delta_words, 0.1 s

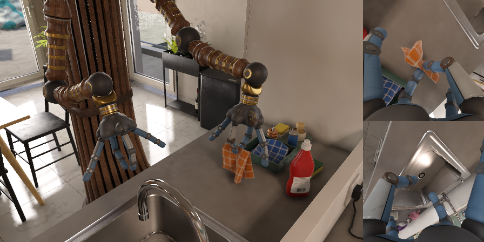R -196 626 845, 29 88 -37, 54 -47 -70, 47, tips 0 -34 179, 145 0 158, 0 33 179, -144 0 160. L 189 646 949, -19 96 -20, -68 -27 -68, 0, tips 0 11 174, 115 0 177, 0 -8 172, -124 0 174. Base. Camera 1686, -1 48 88, 100 3 0

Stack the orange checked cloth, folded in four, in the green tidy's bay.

R right 0 open 1t500500500i500500500m500500500r497500497 L right 13 down 6 away 8 tipnear 2 tipleft 1t500489493i501500500m500515490r495500496 B500500500
